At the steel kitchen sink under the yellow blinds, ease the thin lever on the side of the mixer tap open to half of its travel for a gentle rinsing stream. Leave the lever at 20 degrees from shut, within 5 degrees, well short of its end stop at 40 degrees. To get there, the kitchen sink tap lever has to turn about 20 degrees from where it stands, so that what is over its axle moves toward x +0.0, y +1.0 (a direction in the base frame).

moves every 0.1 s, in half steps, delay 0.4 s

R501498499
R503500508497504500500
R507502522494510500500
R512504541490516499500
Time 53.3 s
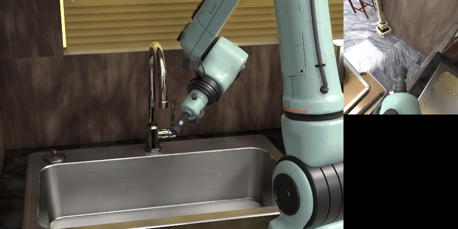C521 R500608512446555437417472547040e547511485

R514506556487522499500
R514510567486528498500
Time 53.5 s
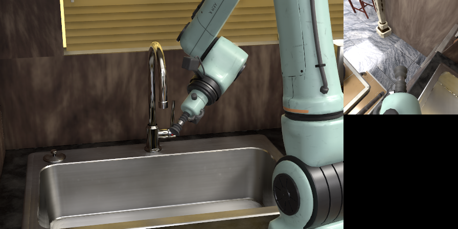C521 R500608512445555437417472548040e547511485

R516510574483530498500
R516510577483532498500
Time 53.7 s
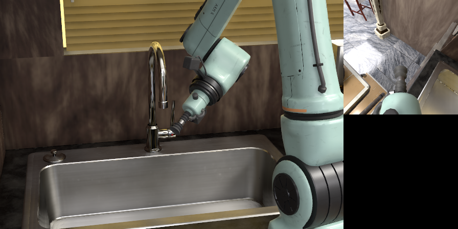C521 R501609515443554438419474552040e547512487

R516510577484532499500
R514510576484532499500
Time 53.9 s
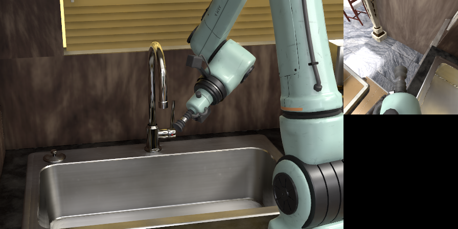C521 R502610522437551441424477561040e546513492

R516510577483532498500
R516510577483532498500
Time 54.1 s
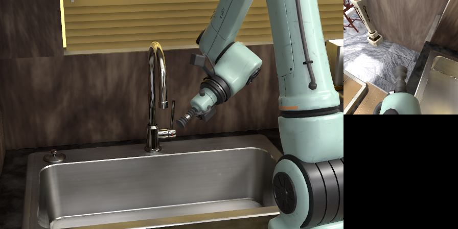C521 R504611531431548445432483571040e545516498

R516510577483532498500
R513512577482532499500
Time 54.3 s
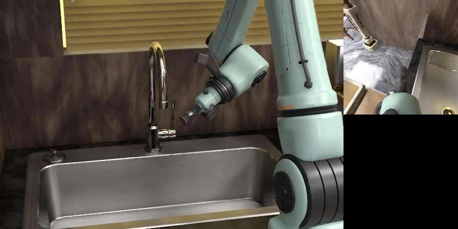C521 R505612540425545451441487580040e545518503

R513512577482532499500
R514510576484532499500e516524536
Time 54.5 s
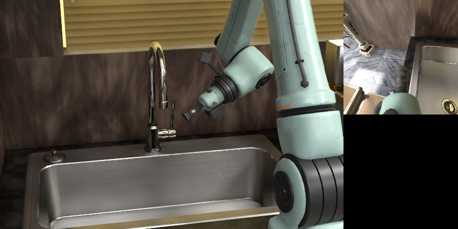C521 R507614549420542458451494587040e546521509

R516510577484534499500
R516510577483534498500
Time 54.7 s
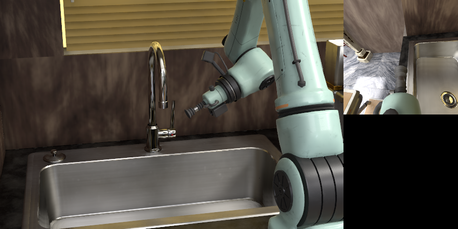C521 R508615558416541465462501592040e546524514

R513512577483532498500
R511512576483532498500
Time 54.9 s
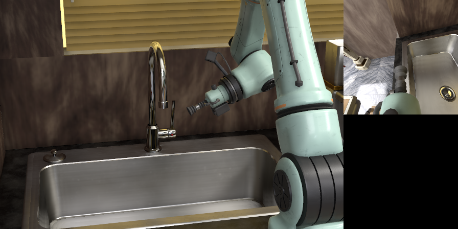C521 R509617566412539472473508596040e547527519

R513512577483532498500
R513512577483532498500
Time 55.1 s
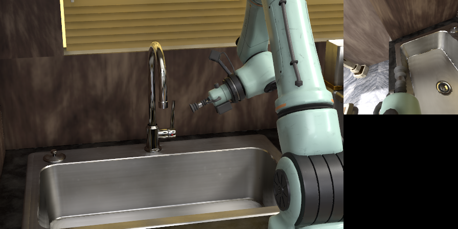C521 R511618575409538481485514598040e549529523

R511512576483532498500
R511512576484532499500
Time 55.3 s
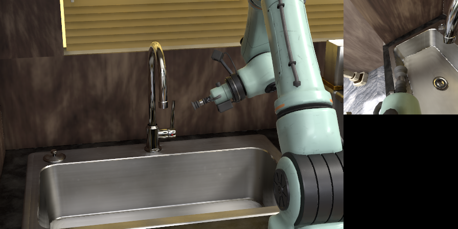C521 R512620584408537489497521598040e549532526

R511512576484534499500
R510514577483534498500
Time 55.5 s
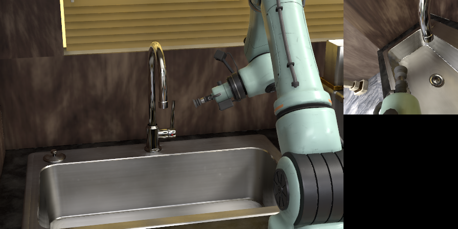C521 R513621593408538498509528596040e549535530

R509512576483532498500
R509514576484532496500
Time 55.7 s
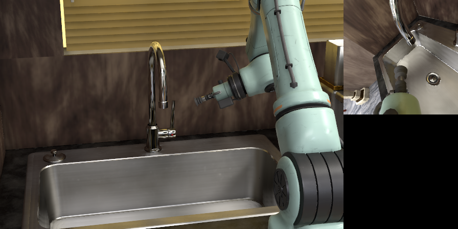C521 R514623602408539506520534592040e549538533

R507514578484532496500
R506516576483532498500
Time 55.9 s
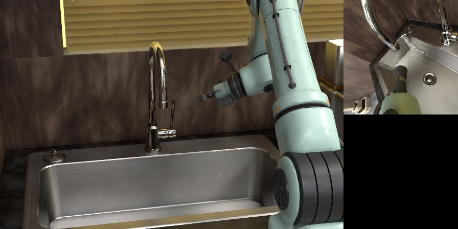C521 R516625613410540517535541584040e549542537

R504516575483534498500
R503518576483534498500
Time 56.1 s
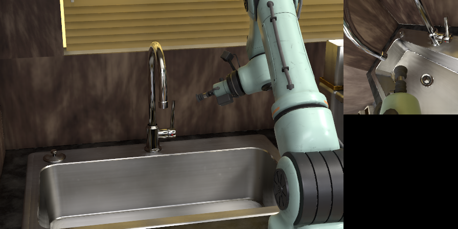C521 R516626619412542523542545579040e549544538

R502518578483532498500
R497520571486530498500
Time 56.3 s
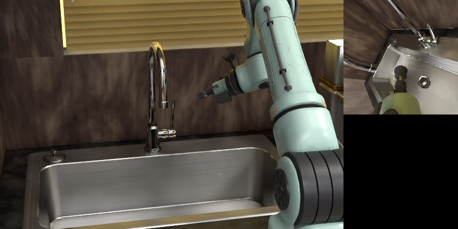C521 R517628628416545530551549570040e548547541

R494518563486528498500
R492518553489524498500
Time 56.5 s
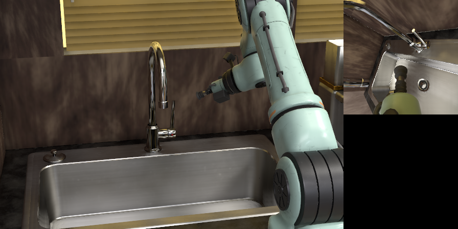C521 R517630637421548537560553560040e546551543

R489516541491520498500
R490512526493516499500
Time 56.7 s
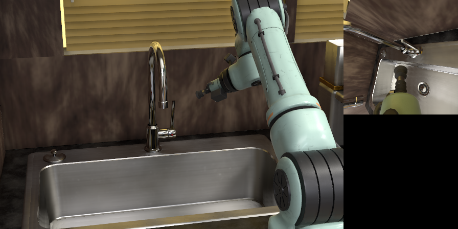C521 R517633647427552544568557546040e543558548

R491510516494510500500
R493506507497506500500
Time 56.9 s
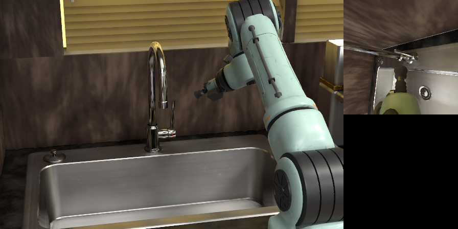C521 R517635652430554547571559538040e542561549

hold
hold
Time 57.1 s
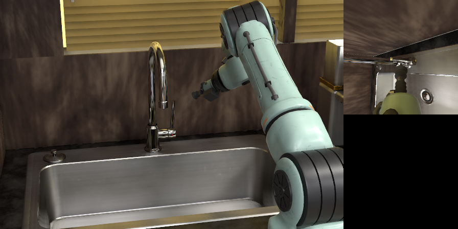C521 R515637656434556550574559532040e539565551

hold
hold
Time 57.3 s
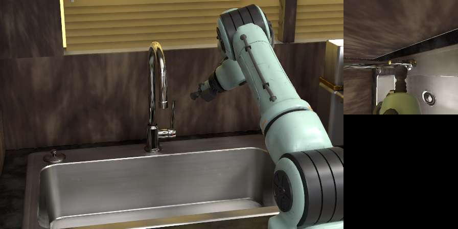C521 R514639658435557551575560528040e538567551

hold
hold
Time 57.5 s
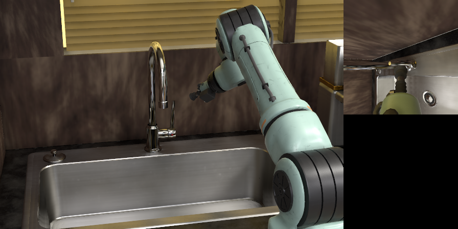C521 R514639658436557551575560527040e537567551

R506496497
hold
R503496497
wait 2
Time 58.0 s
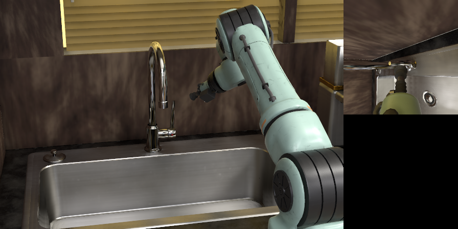C521 R514638658436557551575560527040e537567551

R488508508
R472520518
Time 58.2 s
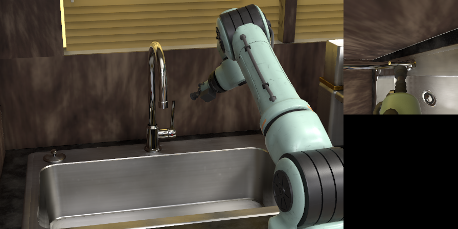C521 R514638658436557551575560527040e538567551

R461530524
R456534527501502499500
R456536527
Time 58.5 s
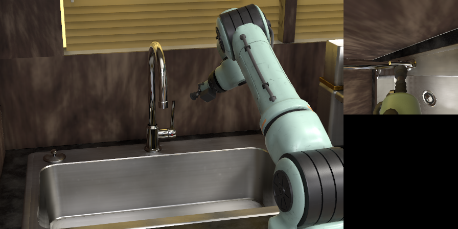C521 R514638658436557551575560527040e538567551

R460532526500500500500
R470522518
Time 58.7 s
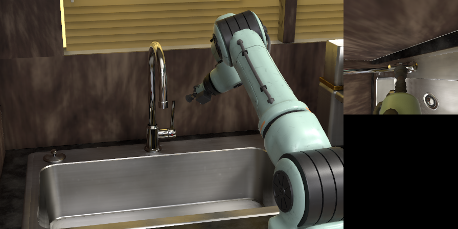C521 R510642661436557551575560527040e536570552

R473514505
R480506495
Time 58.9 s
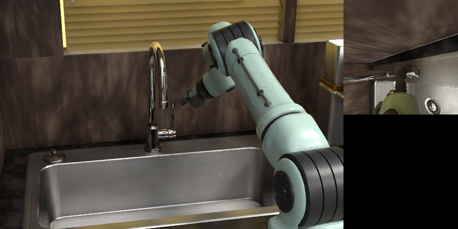C521 R505646664437558551576559527040e534576554

R485500489
R497498483
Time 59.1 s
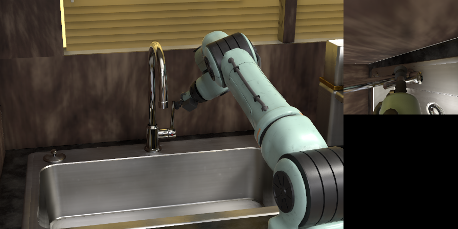C521 R501649667436558551576559527040e532583556

R499498477
R502496474
